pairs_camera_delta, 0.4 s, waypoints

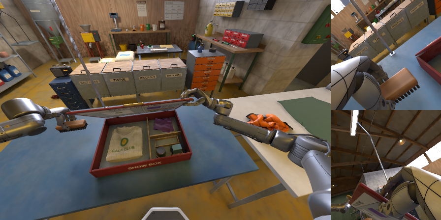R 97 -46 568, -92 35 -17, -37 -93 9, 12, tips 16 37 134, 25 65 135, 7 64 135, -11 43 71. L -542 80 631, -1 74 67, 18 66 -73, 39, tips 14 -21 134, 25 -77 135, 7 -77 135, -11 -77 132. Base. Head 0 42. Camera 652, 0 -74 -67

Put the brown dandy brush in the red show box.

R: position x=-9 y=-54 z=+13 rotation rx=-11.2 ry=+2.8 rz=+3.0 grip=-12 thumb thumb_x=+1 thumb_y=+7 thumb_z=-2 index index_x=+0 index_y=+0 index_z=+0 middle middle_x=+0 middle_y=+0 middle_z=+0 ring ring_x=+0 ring_y=+0 ring_z=+0 | L: position x=+2 y=+4 z=-5 rotation rx=+0.0 ry=+0.8 rz=+0.7 grip=-15 thumb thumb_x=+0 thumb_y=-29 thumb_z=-8 index index_x=-1 index_y=+16 index_z=-4 middle middle_x=+0 middle_y=+8 middle_z=-2 ring ring_x=+0 ring_y=+5 ring_z=-1 | base forward=+0 left=+0 turn_left=+0.0
